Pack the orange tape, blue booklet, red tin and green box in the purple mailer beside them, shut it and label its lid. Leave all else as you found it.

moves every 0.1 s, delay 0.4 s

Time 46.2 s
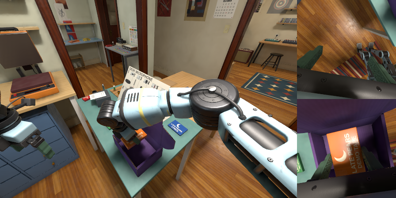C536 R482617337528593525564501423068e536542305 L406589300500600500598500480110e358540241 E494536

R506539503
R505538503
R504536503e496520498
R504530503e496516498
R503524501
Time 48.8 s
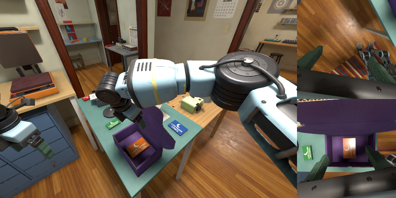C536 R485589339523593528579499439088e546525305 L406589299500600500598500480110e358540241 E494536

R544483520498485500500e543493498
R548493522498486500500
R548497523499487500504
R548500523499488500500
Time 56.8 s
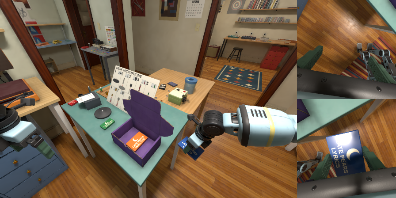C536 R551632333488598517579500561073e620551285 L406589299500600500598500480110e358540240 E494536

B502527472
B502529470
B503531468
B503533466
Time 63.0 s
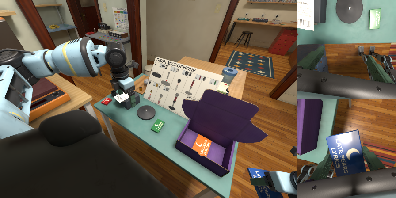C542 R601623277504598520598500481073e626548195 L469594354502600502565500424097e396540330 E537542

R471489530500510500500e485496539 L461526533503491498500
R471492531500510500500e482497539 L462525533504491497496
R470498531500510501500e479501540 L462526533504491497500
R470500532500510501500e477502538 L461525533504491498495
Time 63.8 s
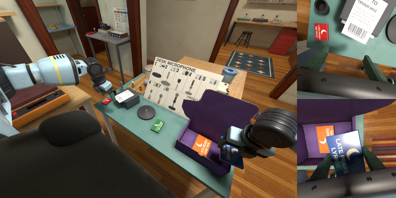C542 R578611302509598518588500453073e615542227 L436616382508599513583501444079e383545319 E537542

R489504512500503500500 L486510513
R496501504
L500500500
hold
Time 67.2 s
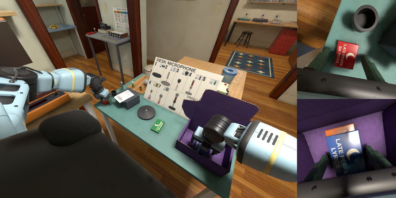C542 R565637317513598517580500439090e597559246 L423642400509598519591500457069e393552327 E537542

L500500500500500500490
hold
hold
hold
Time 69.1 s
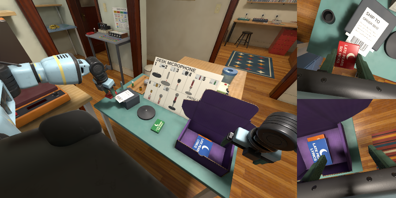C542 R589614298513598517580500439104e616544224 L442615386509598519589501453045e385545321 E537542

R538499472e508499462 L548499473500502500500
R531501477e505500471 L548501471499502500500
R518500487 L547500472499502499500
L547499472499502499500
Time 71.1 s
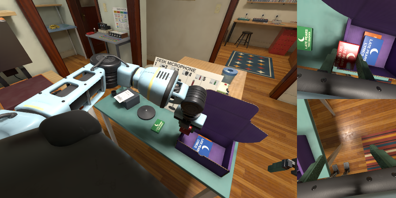C542 R619614276513598516580500440108e626543193 L543615327512598517581500442045e462547342 E537542

L518500490
L506499497
L500500500
hold
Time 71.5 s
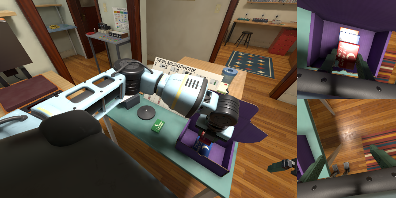C542 R619615276512598516580500440108e626543193 L561615316512598517580500439045e482549334 E537542

L499502501
L497510507
L495519513501499500500
L495528511
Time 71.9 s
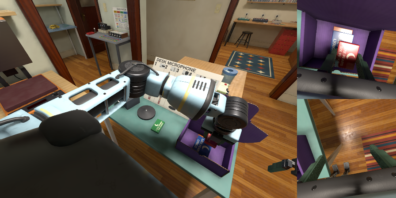C542 R619614276512598516580500440108e626543193 L564615315513598516579499439045e486549332 E537542

L497531506
L499528502
L500521500e502509497
L500516499e502505498
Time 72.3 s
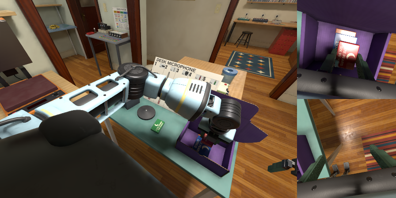C542 R619614276512598516580500440108e626543193 L562622318513598517580500440045e484553332 E537542

L500513500500500500517
L500509500
hold
hold
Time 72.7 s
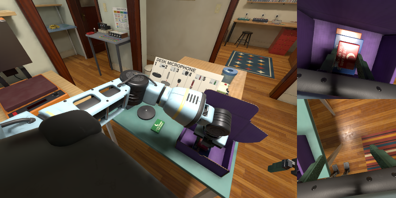C542 R619614276512598516580500440108e626543193 L562631319513598517580500440045e485558332 E537542

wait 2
L500485500
L500469500
L498457502
L491457505499500501500e490475509
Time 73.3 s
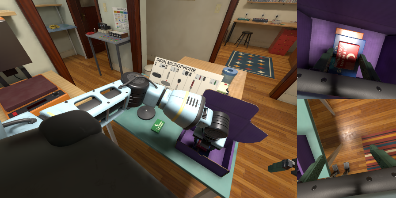C542 R619614276512598516580500440108e626543193 L562634319513598517580500440062e485559331 E537542

L478468513498499502500e478479513
L465484521497498502500e467489517
L459495526496498502500e460496517
L457500527496498503500e458498515
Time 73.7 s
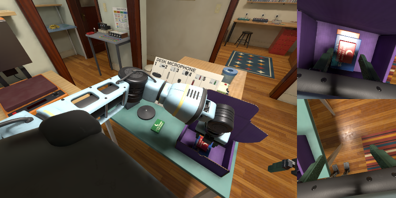C542 R619614276512598516580500440108e626543193 L562623319513598517580500440062e484554333 E537542

L457500526496498503500e458498512
L455504526496498504500e458500509
L456507525496498503500e460502506
L456512524496498503503e461504504
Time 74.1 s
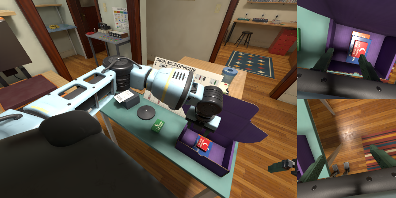C542 R619614275512598516580500440108e626543193 L549614326510599513581499441062e471548339 E537542

L457519521496498503500e464507502
L460521519496497503500
L466522514497498503500
L473520510498499503500
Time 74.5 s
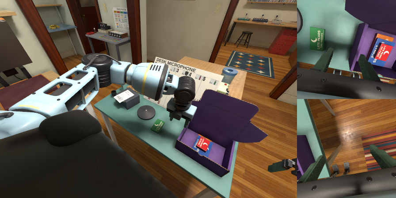C542 R619614276513598517580500440108e626543193 L530615338506600507583499444062e452548344 E537542

L486512506
L496504503499499500500
L500500500
hold
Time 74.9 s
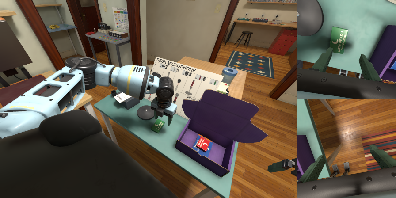C542 R619614276512598516580500440108e626543193 L513624345501600501584500447065e438551344 E537542

L500502500
L501512504
L502523508
L501526507500499500500
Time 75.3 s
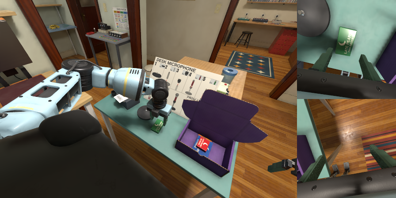C542 R619614276512598516580500440108e626543193 L509627346501600500585499447065e435552344 E537542

L501522505
L501520503e506506500
L500519501
L500512500
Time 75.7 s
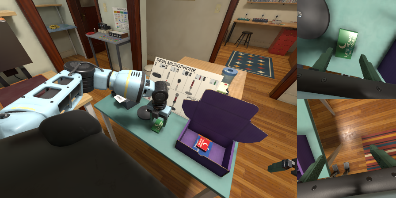C542 R619614276512598516580500440108e626543193 L510632348500600500585500447065e437555343 E537542

hold
hold
L500500500500500500460
L500500500500500500460
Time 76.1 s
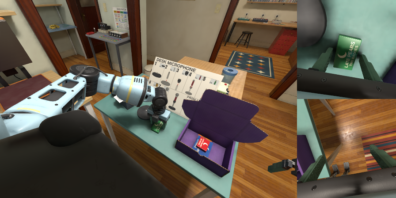C542 R619614275512598516580500440108e626543193 L510641349500600500585499448065e439558343 E537542

L500500500500500500460
L500500500500500500490
L500500500500500500490
L500500500500500500490
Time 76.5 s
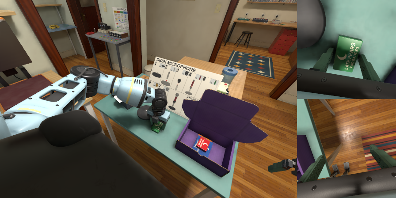C542 R619614275512598516580500440108e626543193 L510642349500600500585499448055e439559343 E537542

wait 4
L501484500
L503467499
L510457494
L518457488500502501500
L529461482e524482502
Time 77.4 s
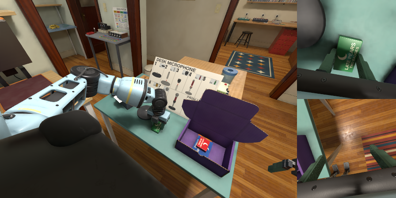C542 R619614275512598516580500440108e626543193 L510639349500600500585499448048e438558343 E537542

L537467477500502500500e534484501
L543477472500503500500e540491498
L544488469499503500500e545497495
L546494468499503500500e547499491
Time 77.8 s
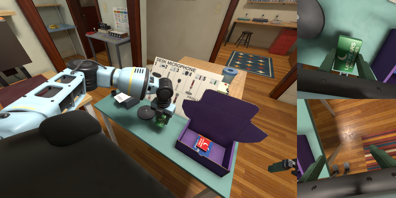C542 R619614275512598516580500440108e626543193 L515623346500600500585500447048e440552344 E537542

L546499467500502500500e548502488
L547500466500502499500e548503485
L545501466500503499500e546503482
L540499471
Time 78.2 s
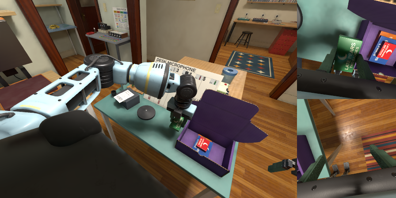C542 R619614276512598516580500440108e626543193 L534615334500600500583500444048e456548343 E537542

L532499477500502500500
L518501487
L506500496
hold
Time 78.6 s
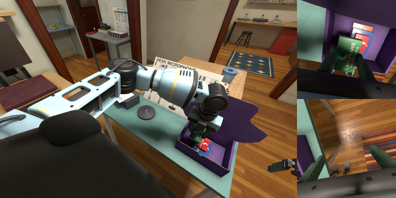C542 R619614276512598516580500440108e626543193 L553615320500600500580500440048e477549337 E537542

hold
L505507507
L511514513500499500500
L511522513
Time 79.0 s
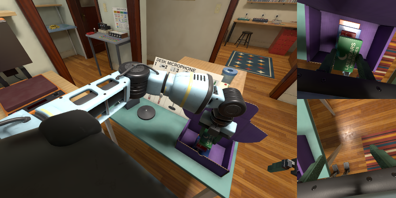C542 R619615276512598516580500440108e626543193 L560615316500600500580500440048e486550332 E537542

L507525509
L503523504
L501517502
L500514500
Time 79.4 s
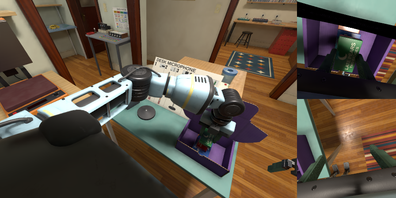C542 R619615276512598516580500440108e626543193 L563619320500600500580500440048e488552331 E537542

L500512500500500500518e501503499
L500507500
hold
hold
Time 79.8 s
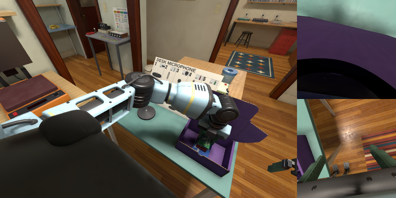C542 R619614276512598516580500440108e626543193 L564629321500600500580500440048e490558328 E537542

hold
hold
R499495503500496500497 L500484500
R497490506500491500489 L499467500500500499500
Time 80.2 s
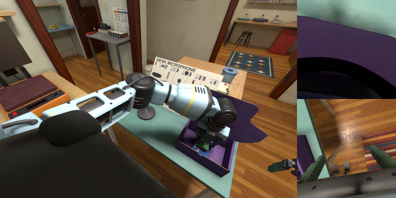C542 R619614276512598516580500440108e626543193 L564630321500600500580500440066e490558328 E537542

R496486508500487500500 L497455503501504497500
R495486508500485500493 L493455506501508496496e484475513
R496484510500485500500 L491461509501512494500e478478515
R495483510499485500492 L488472511501515492497e472486516
R495483510499484500500 L487478513501516491500
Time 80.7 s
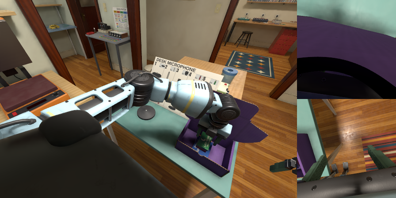C542 R618612277511598517583500445097e626542193 L564624321501600500580499440066e489555329 E537542

R495484510500484500493 L487477513501516491500
R496485509500485500500 L487478512502516491500
R496483509500485500492 L487478511502516491495
R495483510500484500500 L487478512501517491500
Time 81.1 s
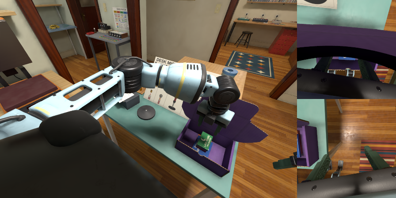C542 R616605281507598519593500464082e625540196 L560608324509600501569494428059e480546336 E537542

R495484510499484500493 L487478512501517491497
R495484510499485500500e497491510 L486478512501516491500
R495484510500485500494e497490509 L486478511501516491500
R496484509500484500500 L486478511502516491500
